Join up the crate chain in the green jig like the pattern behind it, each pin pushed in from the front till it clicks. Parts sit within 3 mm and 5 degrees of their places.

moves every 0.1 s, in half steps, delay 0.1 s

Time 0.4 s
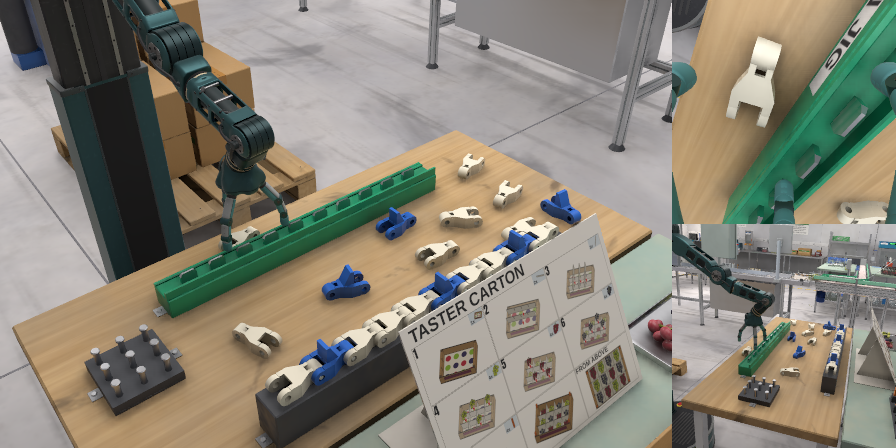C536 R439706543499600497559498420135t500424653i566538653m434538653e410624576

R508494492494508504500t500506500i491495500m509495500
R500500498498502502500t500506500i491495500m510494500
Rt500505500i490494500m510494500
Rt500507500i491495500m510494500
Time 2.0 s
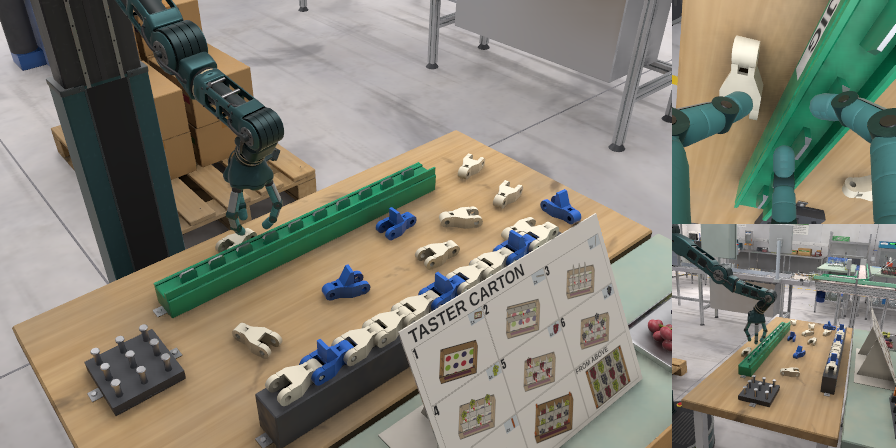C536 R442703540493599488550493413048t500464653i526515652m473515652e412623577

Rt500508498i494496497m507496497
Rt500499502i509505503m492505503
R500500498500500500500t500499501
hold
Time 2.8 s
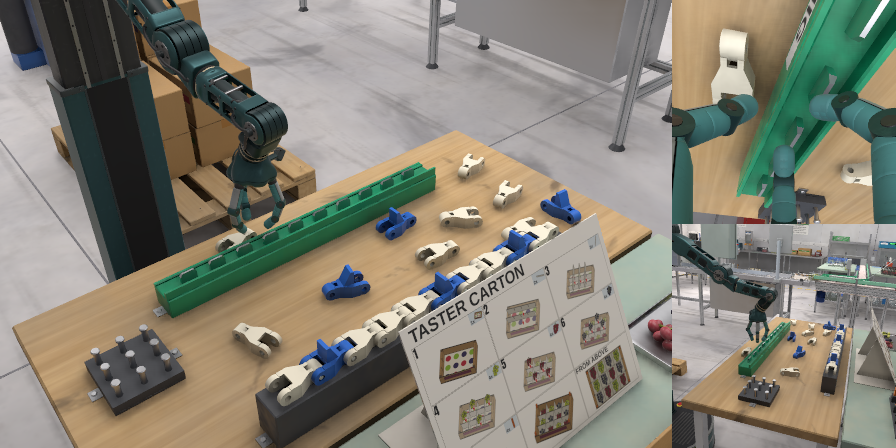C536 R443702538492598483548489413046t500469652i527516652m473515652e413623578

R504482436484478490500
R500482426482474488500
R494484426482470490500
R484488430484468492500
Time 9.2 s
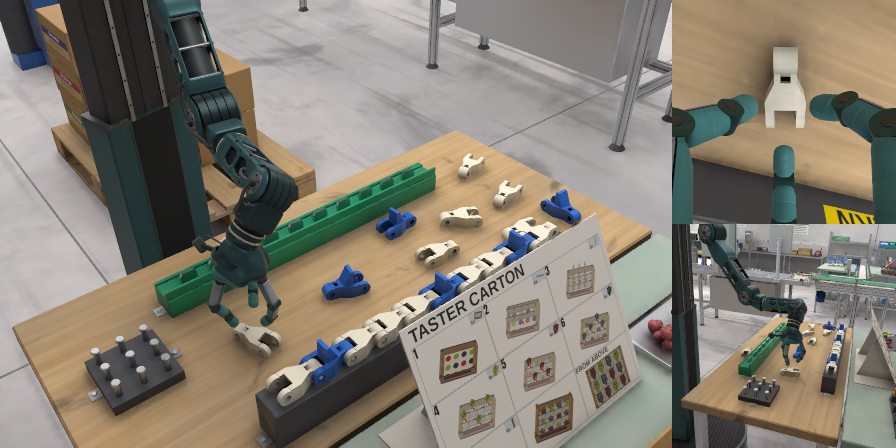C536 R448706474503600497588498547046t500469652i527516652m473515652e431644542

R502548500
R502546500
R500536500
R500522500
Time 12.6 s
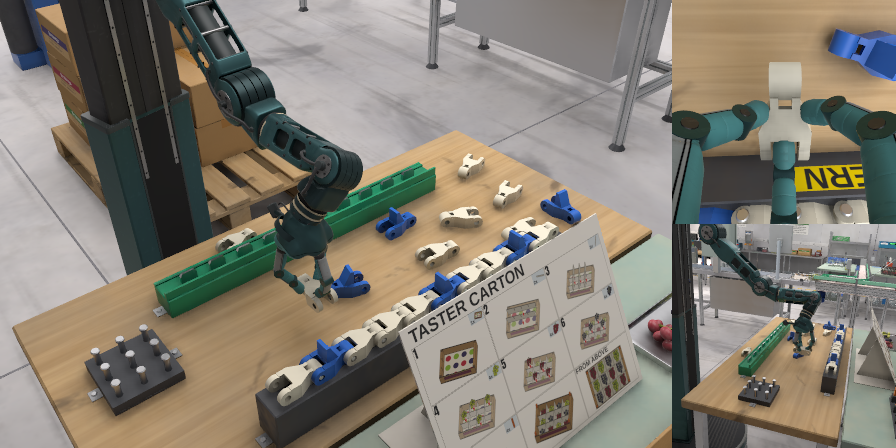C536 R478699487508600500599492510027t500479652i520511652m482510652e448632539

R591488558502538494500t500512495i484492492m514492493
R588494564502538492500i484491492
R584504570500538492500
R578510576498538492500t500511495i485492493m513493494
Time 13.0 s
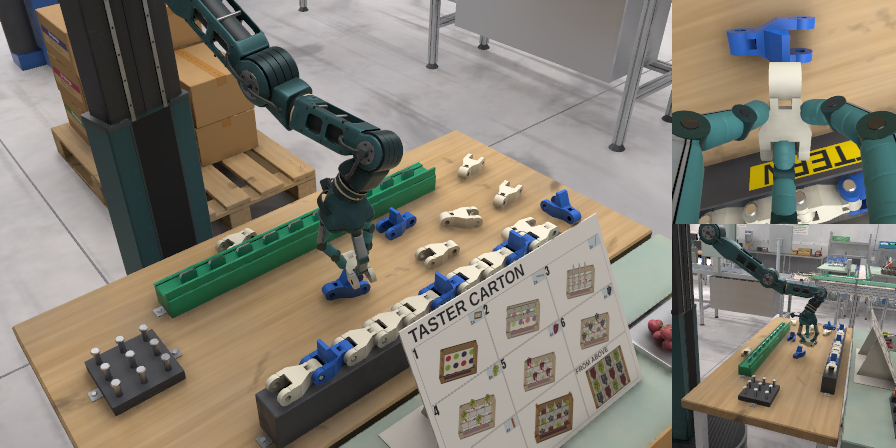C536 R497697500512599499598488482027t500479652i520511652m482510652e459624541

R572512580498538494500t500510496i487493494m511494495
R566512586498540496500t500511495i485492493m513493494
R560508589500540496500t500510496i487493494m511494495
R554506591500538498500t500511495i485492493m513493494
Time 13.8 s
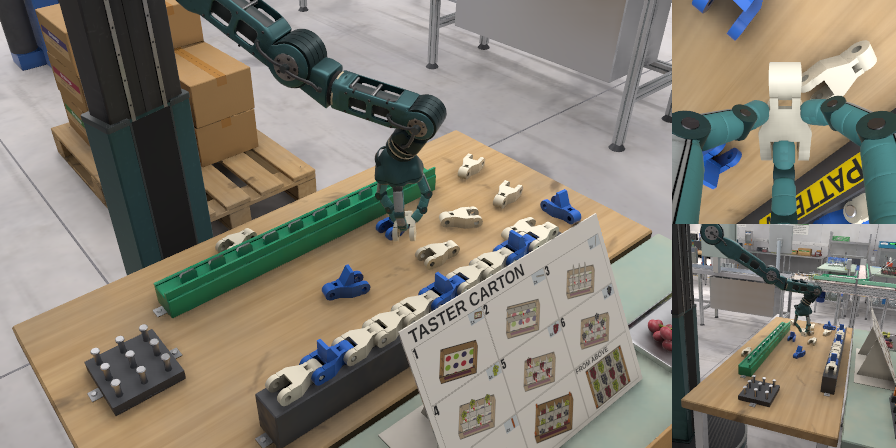C536 R522700537510599490573486434027t500479652i520511652m482510652e471622557

R530486599504536506500
R526484597504536506500
R518486598506536506500
R516484600506538506500i483492492
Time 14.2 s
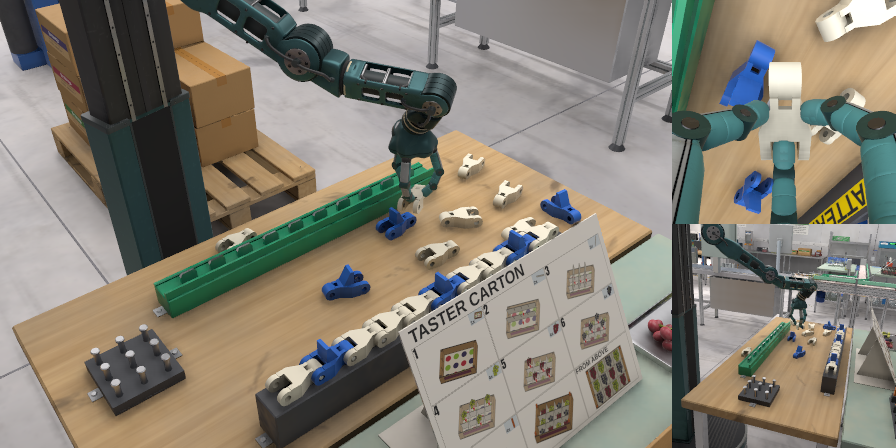C536 R528697558503600491554491416027t500479652i520511652m482510652e474624567

R506486604506538504500
R501488606506538502500
R494498604506538502500
R492504596506536500500
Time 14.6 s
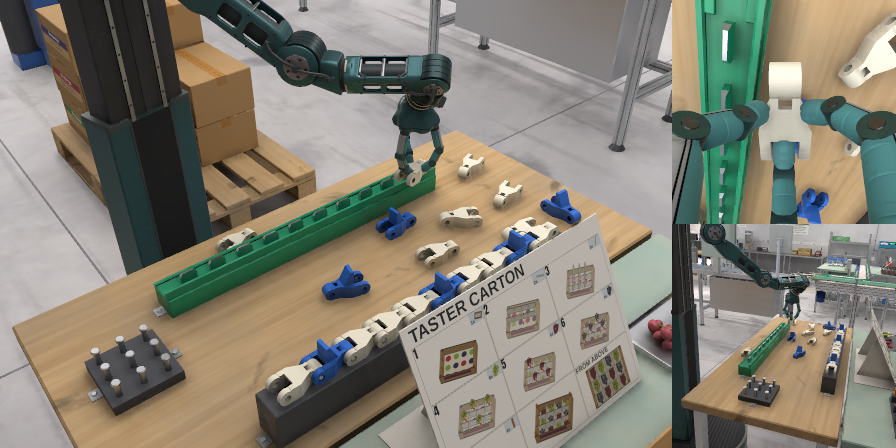C536 R530694580498600494530495405027t500479652i520511652m482510652e472631577

R490508574506526500500
R493508548504518500500t500510495i486493493m512493494
R497504522t500508497i488495495m510495496
Ri488495495
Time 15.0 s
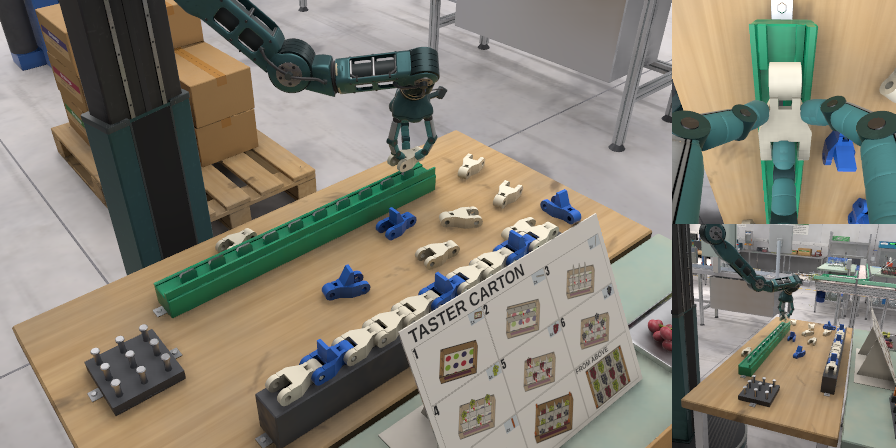C536 R528696594497600498513498401027t500478652i520511652m482510652e466637584

Ri488495495
Rt500509496i488495495m510495495
Ri488495495
R500502500i488495495
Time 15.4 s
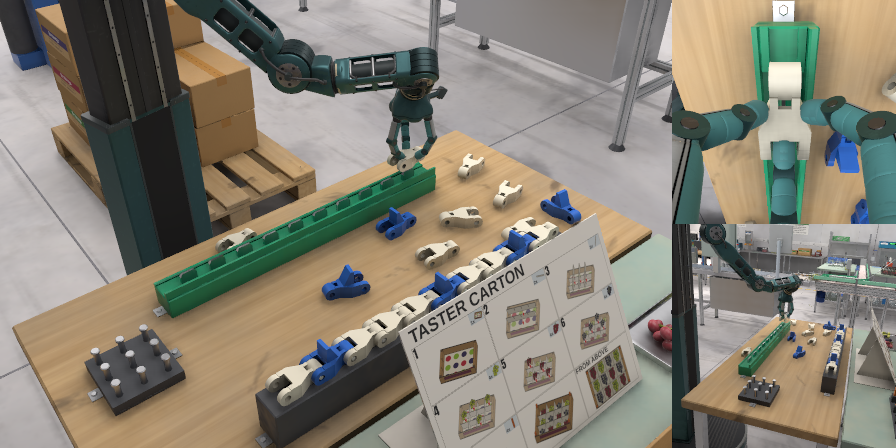C536 R528696594497600498512498401027t500478652i520511652m482511652e466638584

R500506500i488495494
R500514500500500498500i488495495
R500518500i488495495
R498524500i488495495
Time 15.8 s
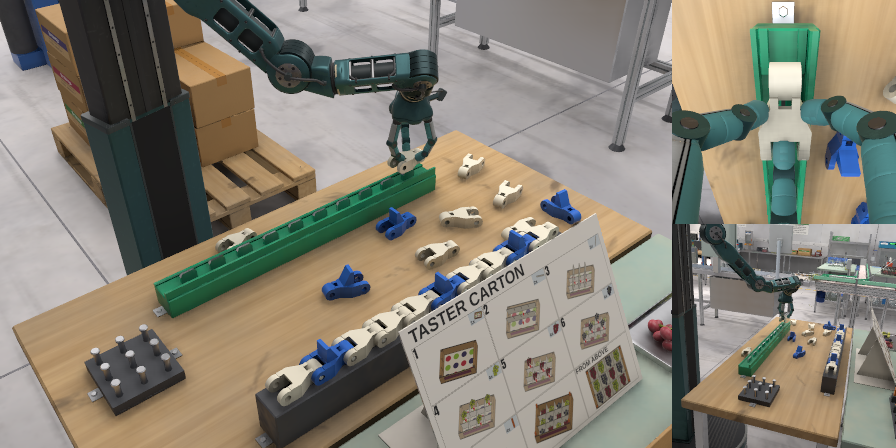C536 R528697594498600498512498401027t500478652i520512652m482511652e466638584

R498526500i488495495
R498528500i488495495
R500526500i488495495
R502520500i488495495
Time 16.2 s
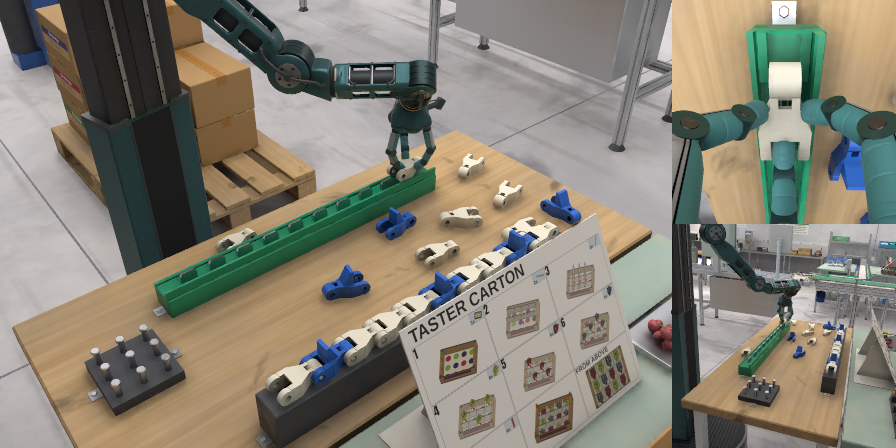C536 R528703594498600498512498401027t500478652i520512652m482511652e466638584

R502510500i487495495
Ri488495495
R500500500i488495495
Ri487495495
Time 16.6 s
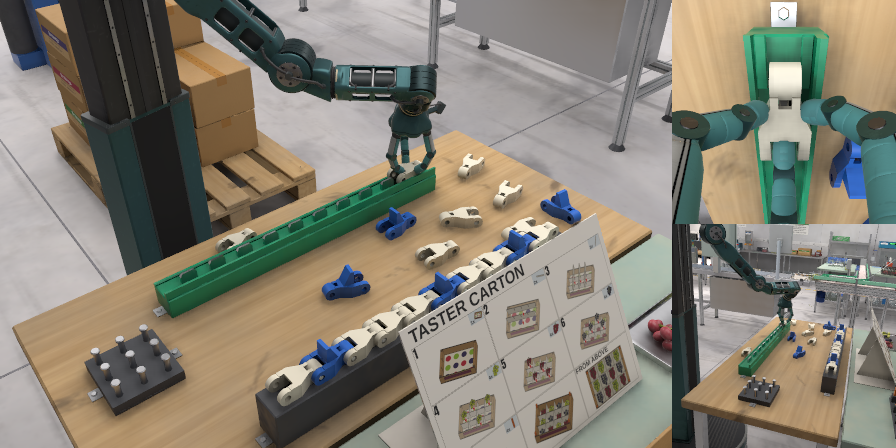C536 R528705594498600498512498401027t500478652i520512652m482511652e466637584

Ri487495495
Rt500507497i490496496m507496497
Rt500502499i497499499m503499499
Rt500499500i501500500m499500500
Rt500499500i501501500m499501500
Rt500498500i502501500m498501500
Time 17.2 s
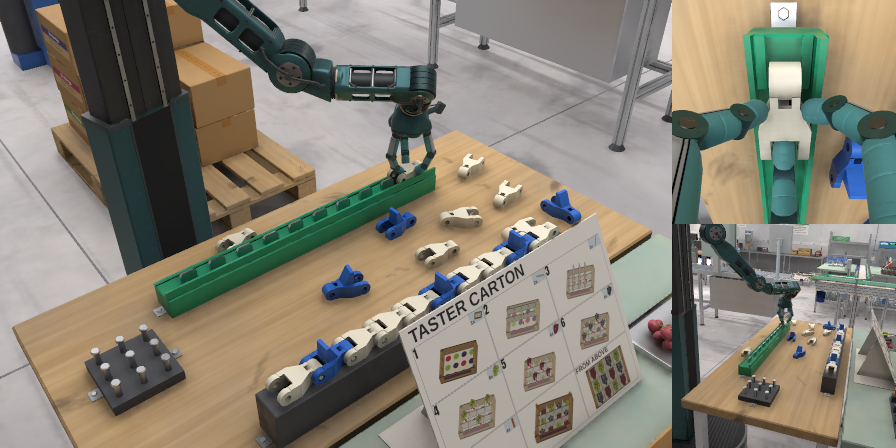C536 R528705594498600498512498401030t500477652i521512652m481511652e466638584

Rt500498500i502501500m498501500
Rt500494500i505503500m495503500
Rt500493500m494503500
Rm495503500
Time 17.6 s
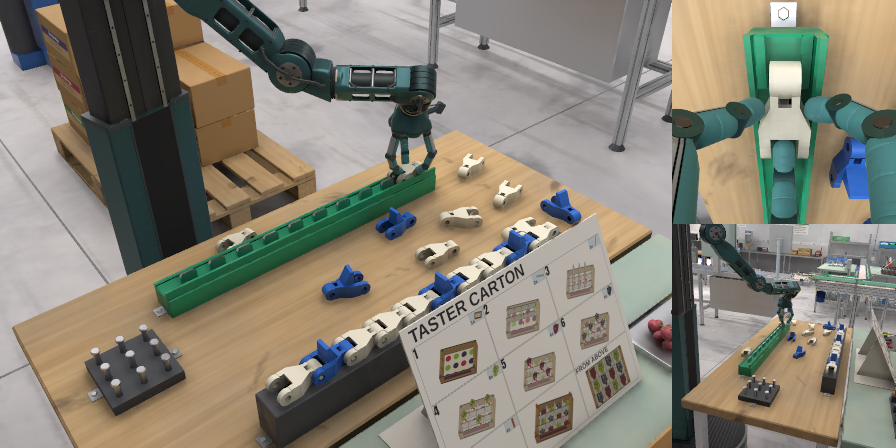C536 R528705594498600498512498401038t500473652i524514652m477513652e466638584

hold
R500498500
R500490500
R498480498
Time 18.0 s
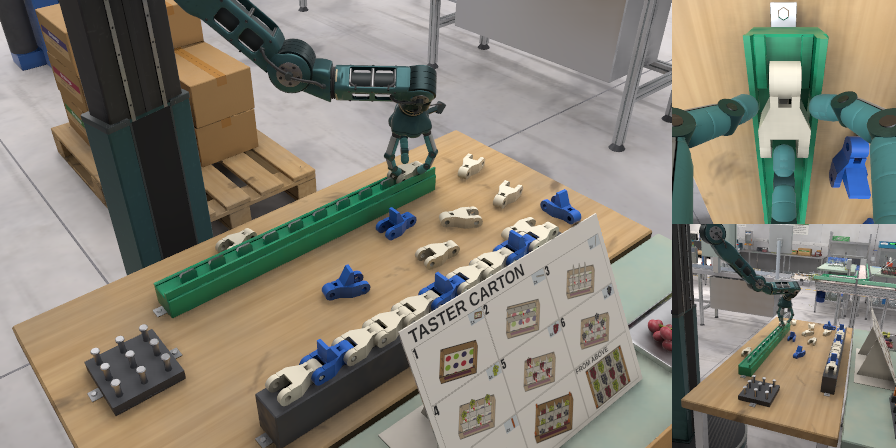C536 R528705594498600498512498401045t500469652i527515653m474515652e466638584

R496464492502502500500
R492454480502508500500
R483460456500518500500m499500500
R475478437500526500500
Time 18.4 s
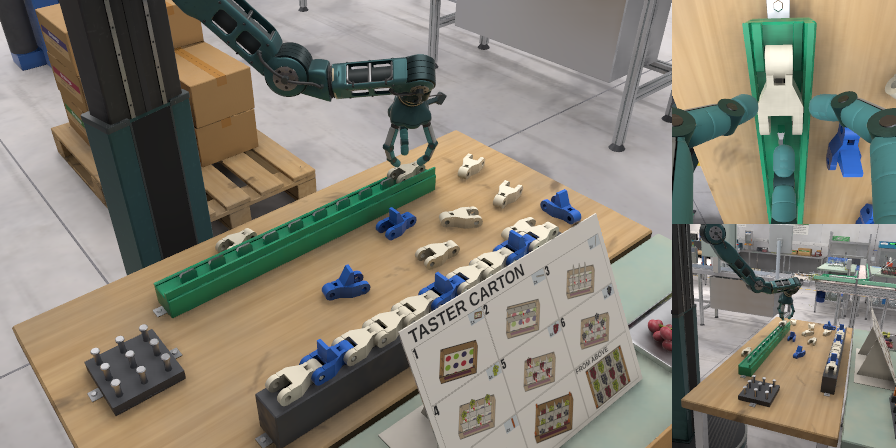C536 R527699592498600499510499401045t500469652i527515653m473515652e465639583

R476492435500528500500
R477500443500524500500
R481502450500522500500
R479504449500522500500
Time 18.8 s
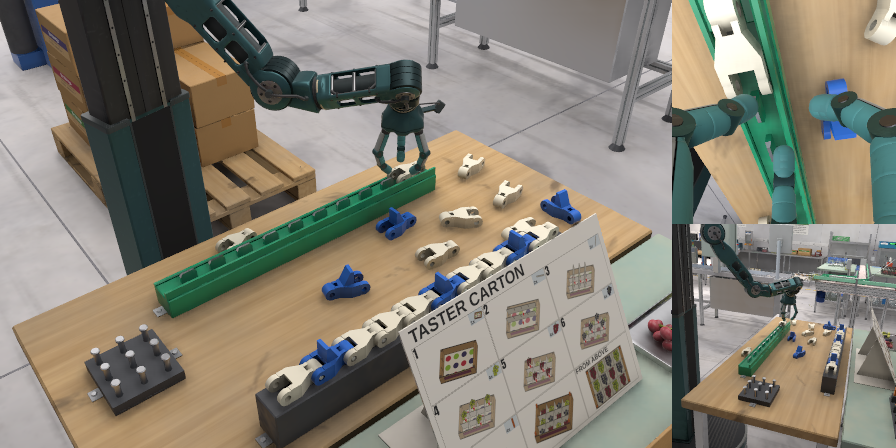C536 R522696580498600499492499400046t500469652i527515653m473516652e458644578

R474504433500528500500
R466504417502534500500
R464504409502538498500
R462504409500538498500
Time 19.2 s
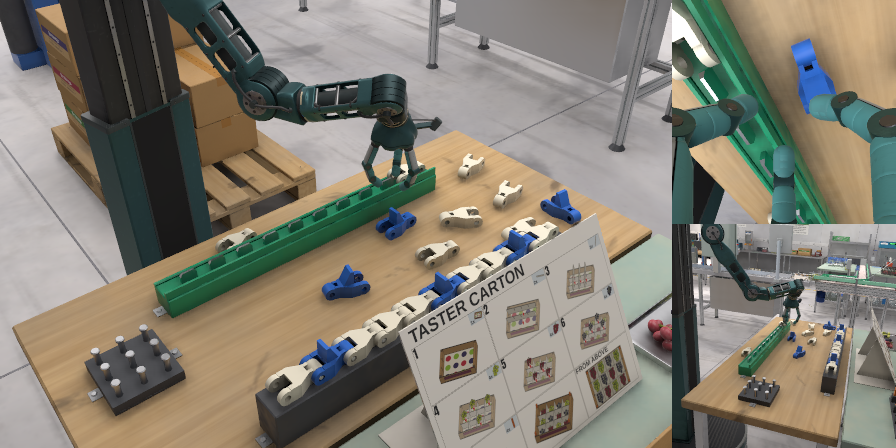C536 R516696564499600501469500405046t500469652i527515653m473516652e452647572

R462504411500538498500
R462504415500536500500
R462504415500536500500
R462504413498538498500
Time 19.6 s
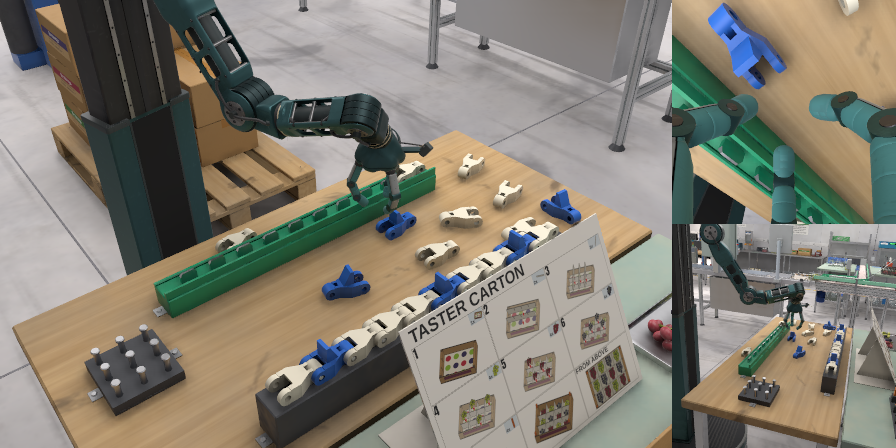C536 R509697548500600502447502415046t500469652i527515653m473516652e444650566

R460504411498538498500
R458506411500538498500
R458510413500538498500
R460514417500538498500
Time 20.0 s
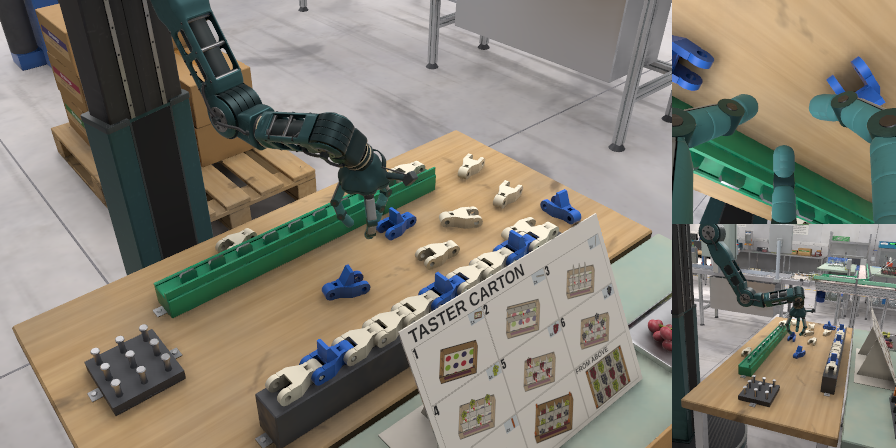C536 R500698527502600502424503435046t500469652i527515653m473516652e439650561

R460520419500536500500
R462524425500534500500
R471524443500526498500
R481518464500518498500
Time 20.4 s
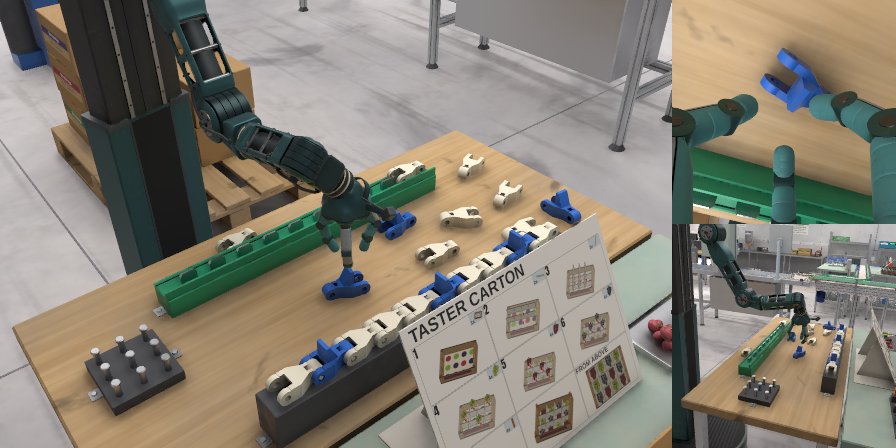C536 R492703511503600502410504457046t500469652i527515653m473516652e434650555

R492508484
R498502496
hold
hold
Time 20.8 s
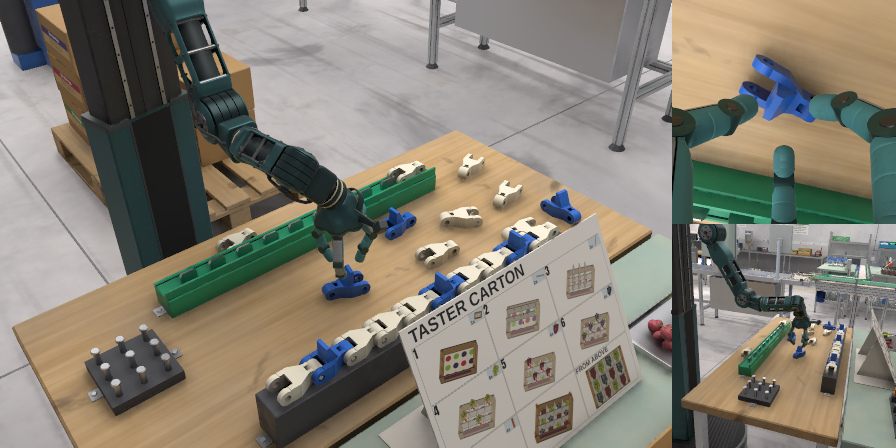C536 R490705508504600502408504462046t500469652i527515653m473516652e433649553

R500510502
R500524502
R500540502
R500550502498502502500
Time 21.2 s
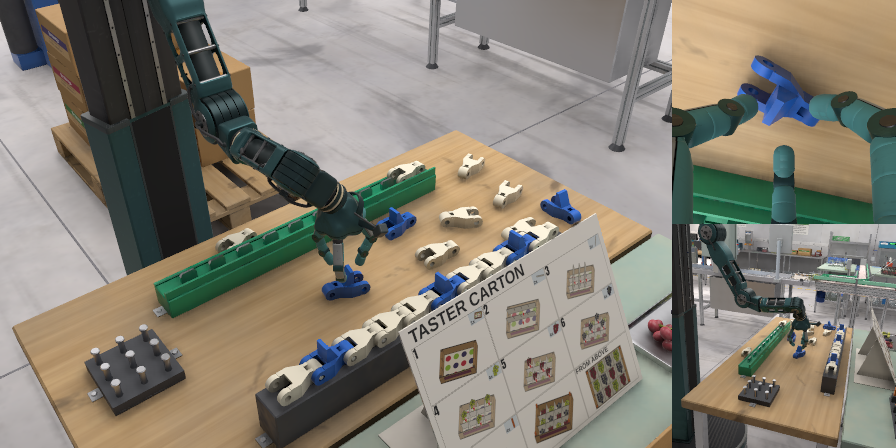C536 R490707508504600502408504461046t500469652i527515653m473516652e433650554

R500546502
R500536502500500500500
R500520500
R498510500
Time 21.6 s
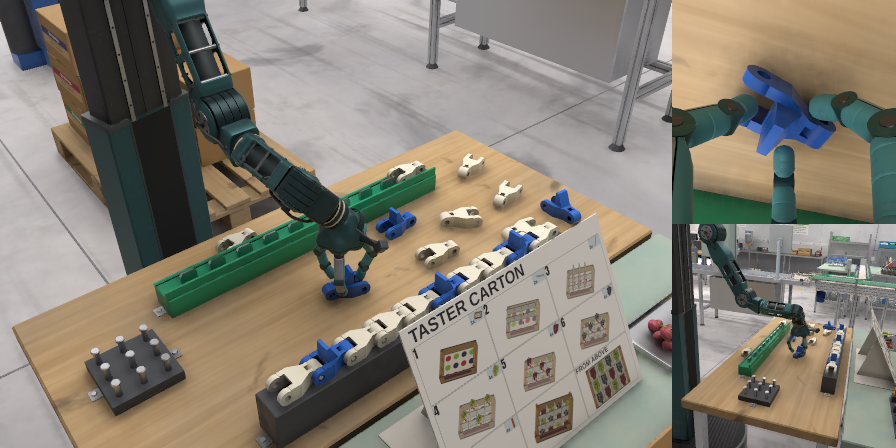C536 R490717508503600502408503462046t500469652i527515653m473516652e433649553

R500504498
hold
hold
Rt500503500i497499500m502499500
Rt500505500i496497500m504498500
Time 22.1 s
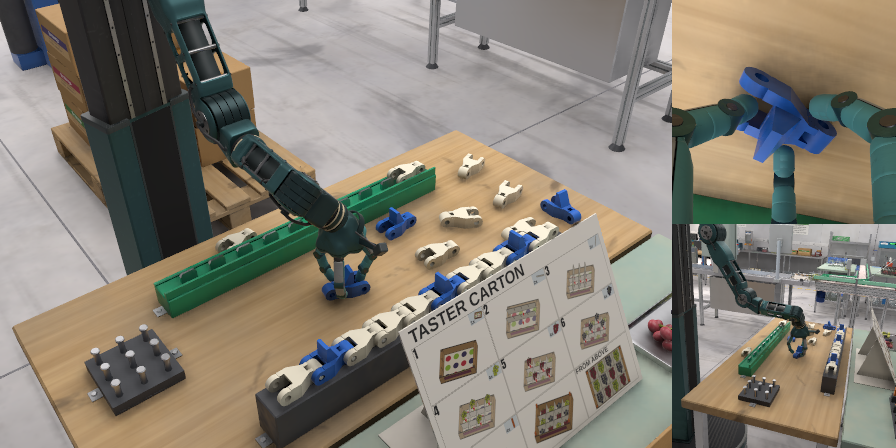C536 R490718508503600502408504462046t500469652i527515653m473516652e433649553

Rt500505500
Rt500505500i496497500m504498500
Rt500505500i496497500m504498500
Rt500505500i496497500m504498500
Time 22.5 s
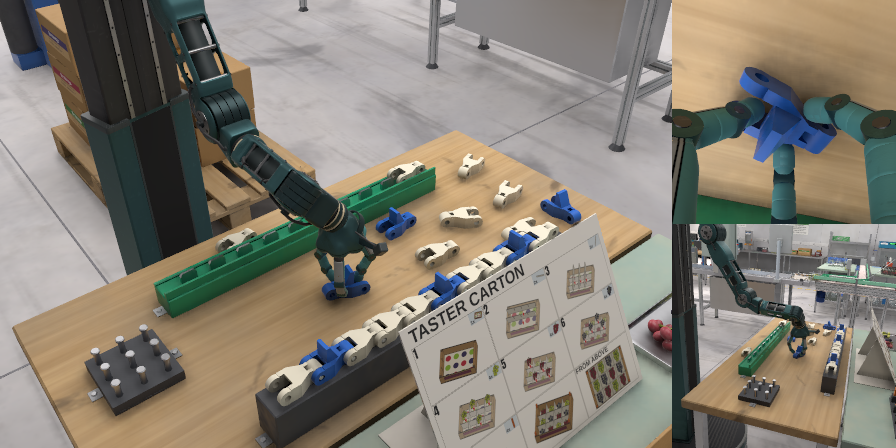C536 R490717508503600501408504462035t500475652i522513653m477513652e433649553

Rt500505500i495497500m504498500
Rt500501500i499500500m504498500
Rt500503499i496498498m503498499
Rt500508497i490494495m509495496
Rt500512495i484491492m514492493
Rt500509495i488493494m511494494
Rt500509496
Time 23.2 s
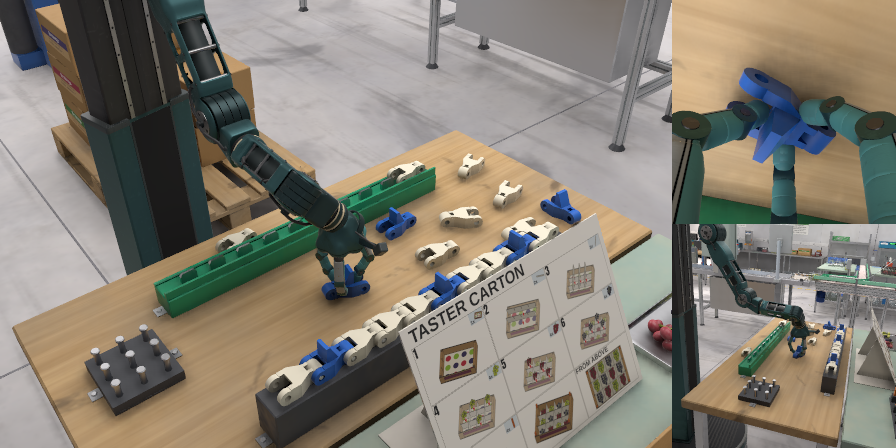C536 R490717508503600502408504462028t500479653i519511652m480511652e433649553

hold
hold
R500492500
R500482500
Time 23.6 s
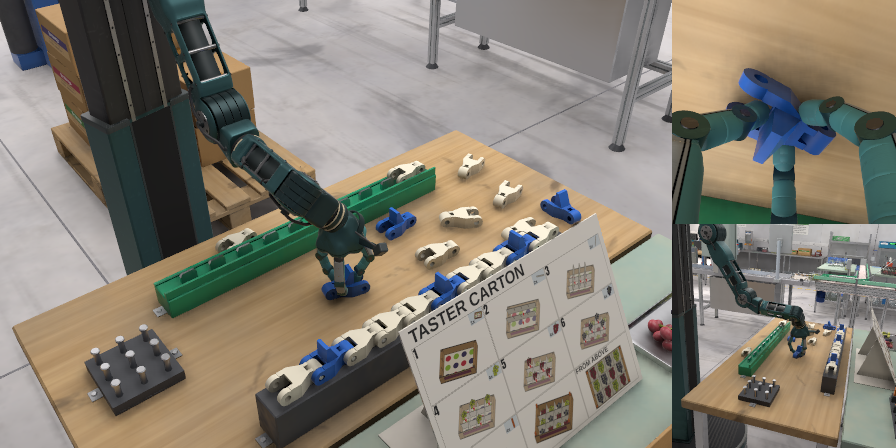C536 R490717508503600501408504462027t500479652i519511652m480511652e433649553

R500462500
R500440502
R500420502
R500414502i488493494m511493495
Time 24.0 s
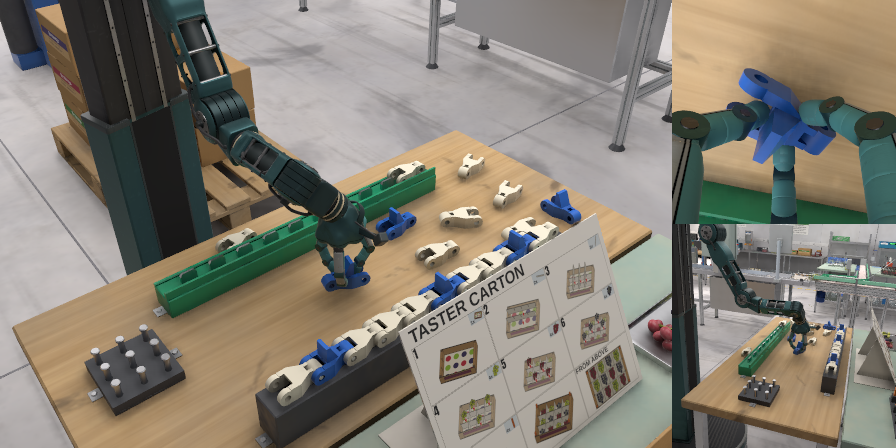C536 R490712508504600501408504462027t500479652i519511652m480511652e433650554

R500428500t500511495i486492493m513493494
R500452500t500512495i485491492m514492493
R500476498i484490492m515491493
Rt500512495
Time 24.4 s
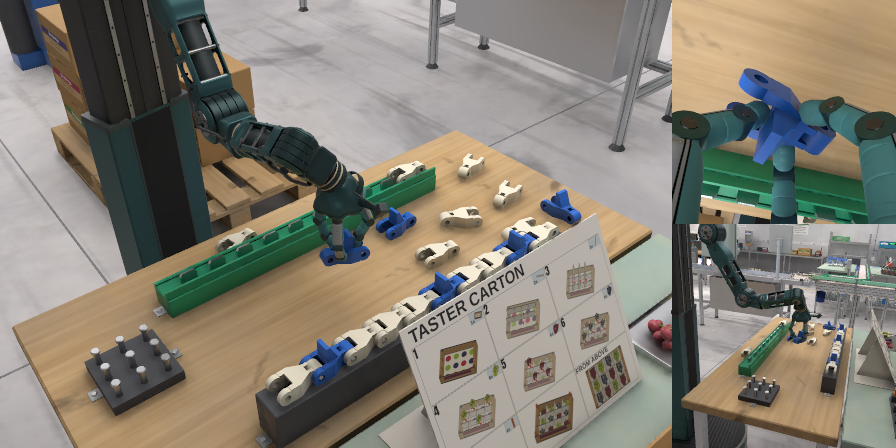C536 R490696508504600501408504462027t500479652i519511652m480511652e433649553

hold
hold
hold
B500500503
B500500509
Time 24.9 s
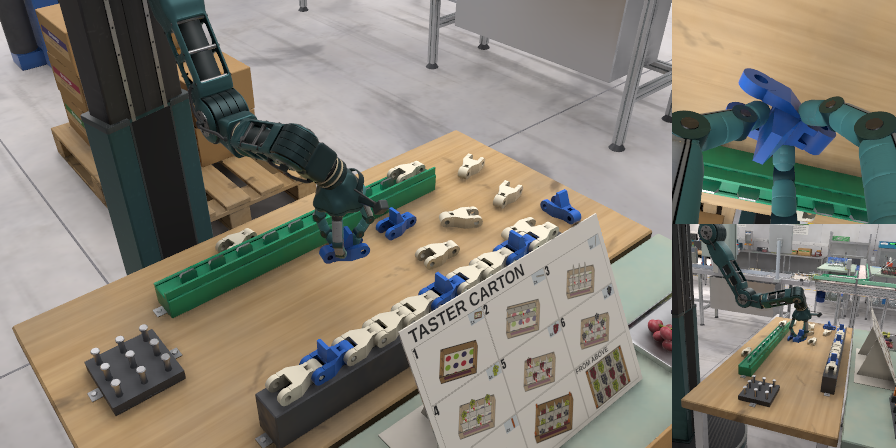C536 R490694508503600502408504462027t500479652i519511652m480511652e433649553

B500500516
B500500523
R502500502 B500500529
B500500535
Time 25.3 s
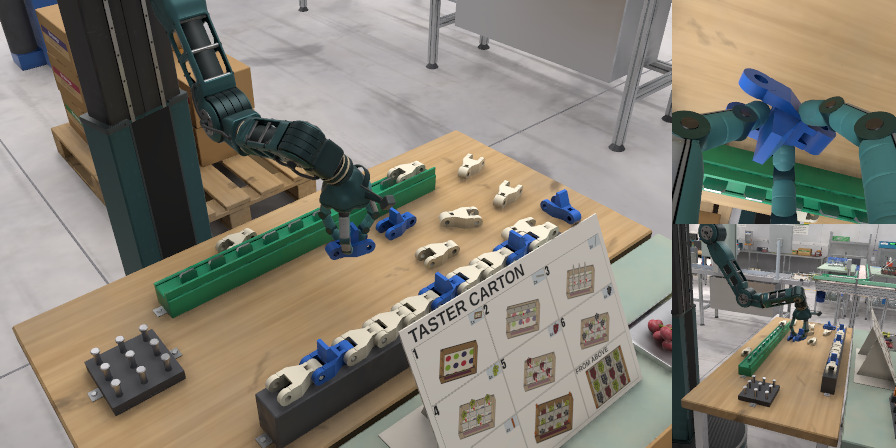C536 R494694512503600502409504458027t500479652i519511652m480511652e435649555

Rt500510496i486492493m513493494 B500500540
R500498502t500508497i489493495m510494496 B500500546
B500500552
B500500557
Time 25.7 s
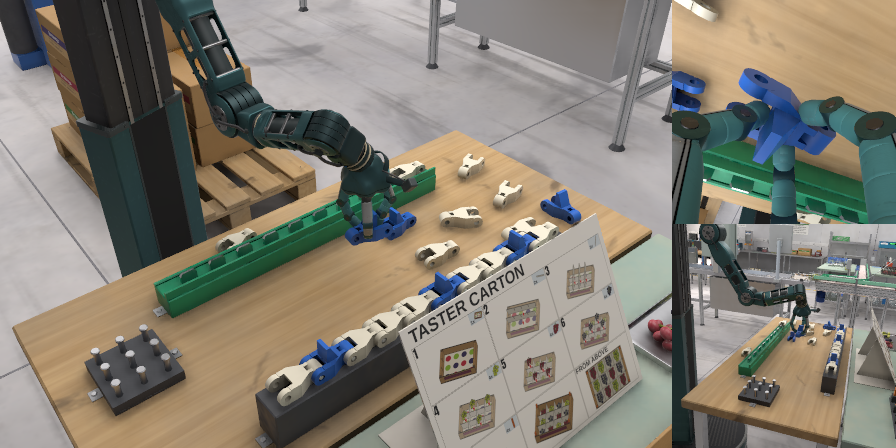C536 R503694524503600502414504448027t500479652i519511652m480511652e440649560

Rm511494495 B500500562
R500500502 B500500567
B500500571
B501500574
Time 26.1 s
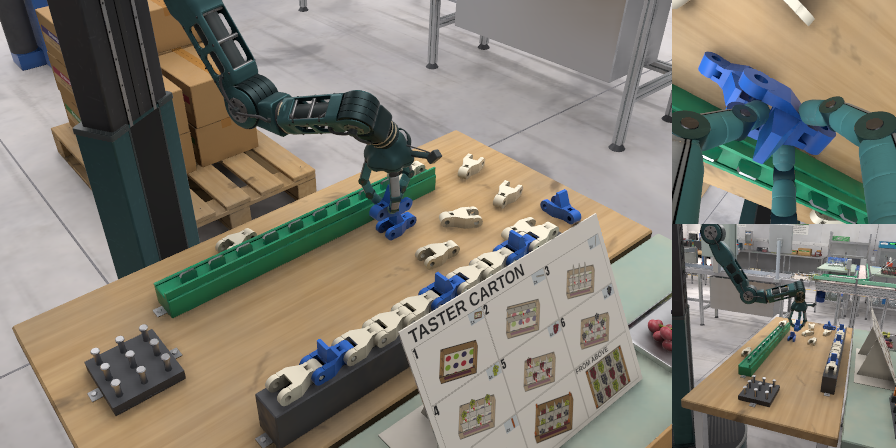C536 R514694543503600502423504436027t500479652i519511652m480511652e447649570

B501500578
B500500581
B500500584
B500500585
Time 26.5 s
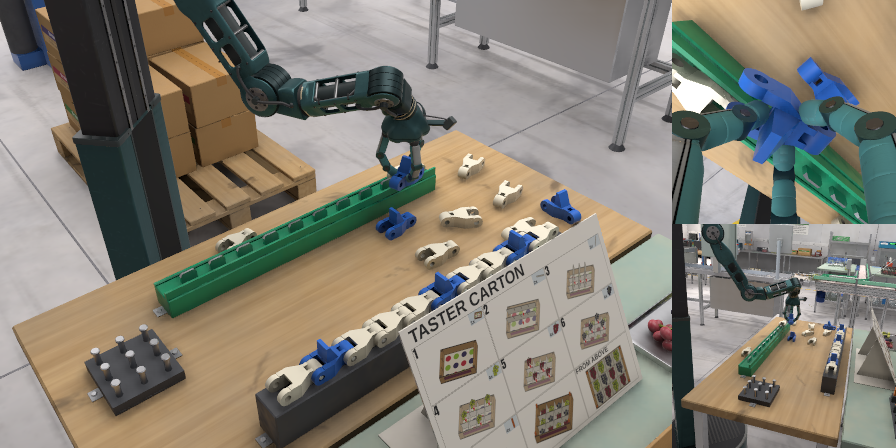C536 R524694571502600503439504421027t500479652i519511652m480511652e453649583

B500500587
B500500589
R500500500 B501500590
B501500590
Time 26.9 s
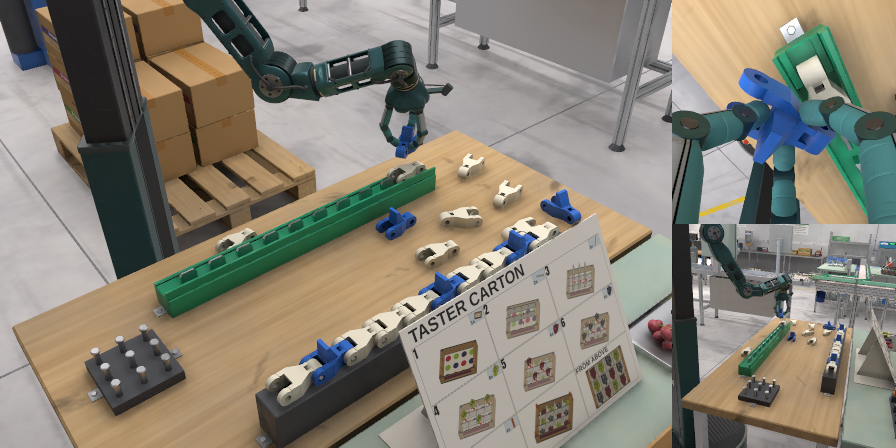C536 R528694609501600503464504407027t500479652i519511652m480511652e456649599

B500500589
B500500589
B500500587
B500500585
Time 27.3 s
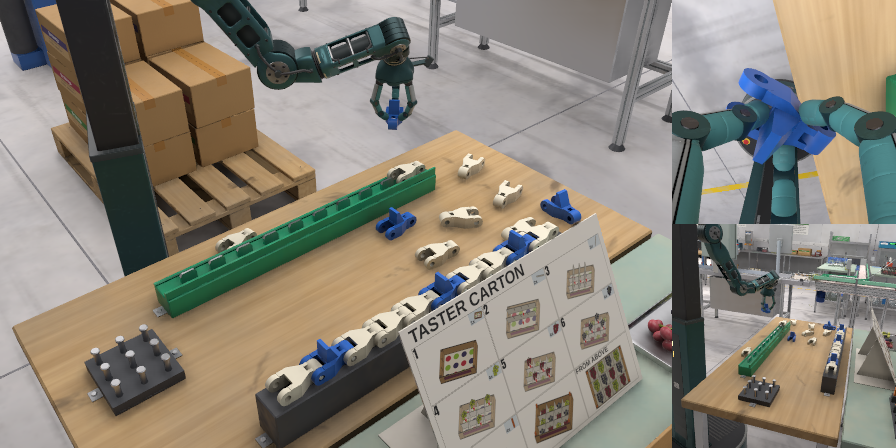C536 R522695644500600504489504401027t500479652i519511652m480511652e455649616

B500500583
B501500580
B501500577
B500500574
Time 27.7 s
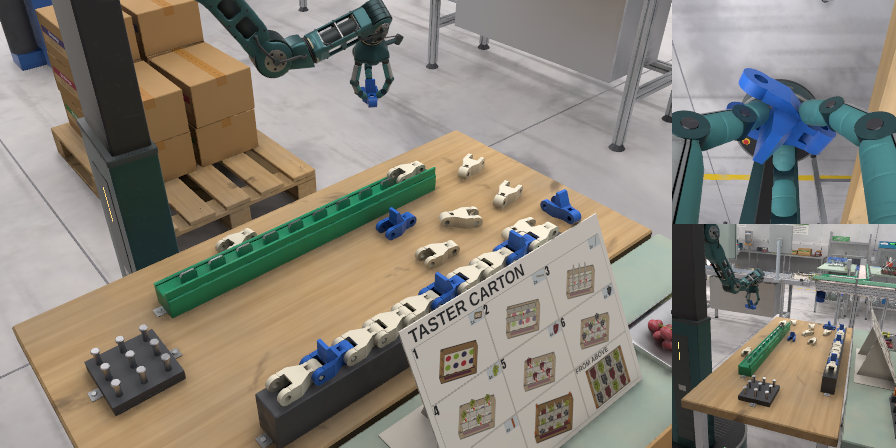C536 R508694674499600504513504401027t500479652i519511652m480511652e450649631

B500500570
B500500565
B500500560
B500500556
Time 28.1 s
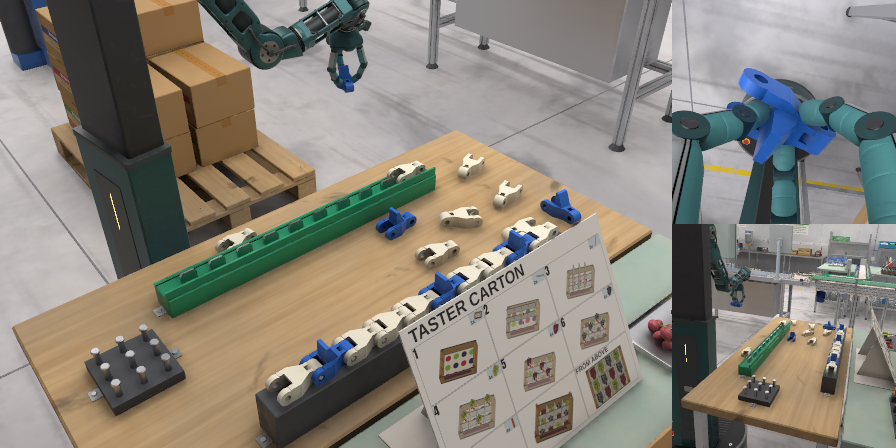C536 R491694696499600503533504406027t500479652i519511652m480511652e443649642

B500500550
B500500544
B500500538
R502498498 B500500533
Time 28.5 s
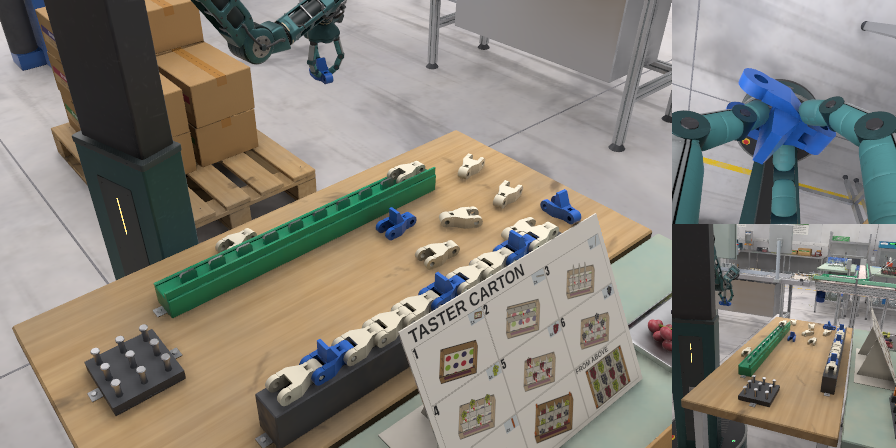C536 R477694709498600503545504411027t500479652i519511652m480511652e437649649

B500500527
B500500520
B500500513
R502500498 B500500507
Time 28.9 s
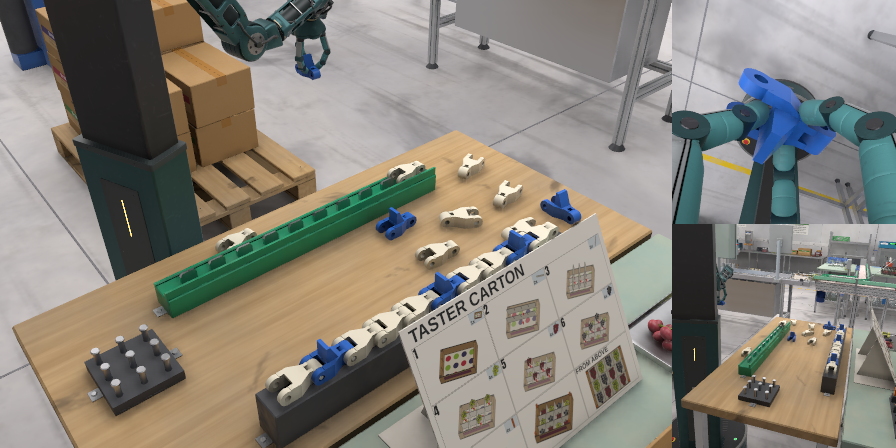C536 R467694716498600503554504416027t500479652i519511652m480511652e433649653

B502500500
B506499491
B511499482
B516499473
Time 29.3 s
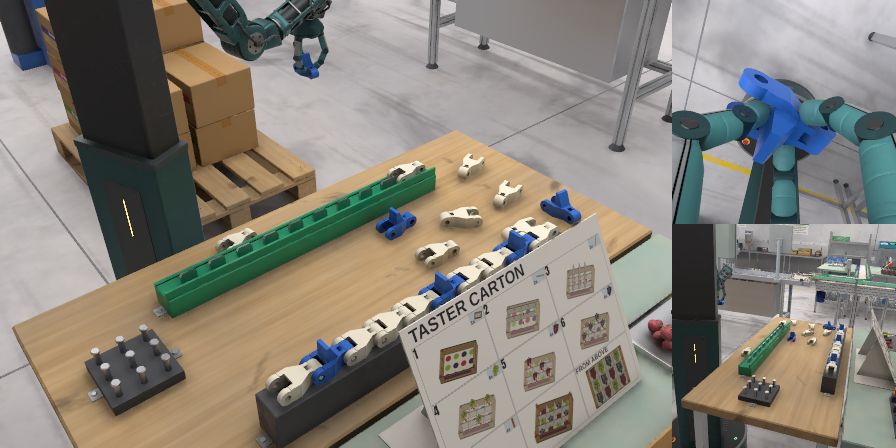C536 R466694717498600503554504416027t500479652i519511652m480511652e433649653

B521499466
R504502502 B526499457
B531498450
B536498443
